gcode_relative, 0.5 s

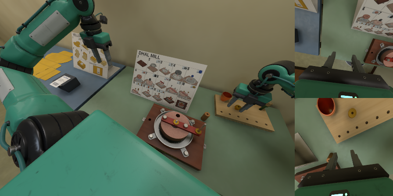R 608 -170 134, -1 0 -100, -6 -100 0, 44. L 367 460 300, 0 0 -100, 17 -99 0, 53. Base. Camera 118 44 547, 54 36 -76, 56 -83 0

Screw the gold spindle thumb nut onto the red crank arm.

T1 G91 G1 X92.9 Y-48.9 Z-41.4 A0.2 B-0.1 C2.7 S43.6
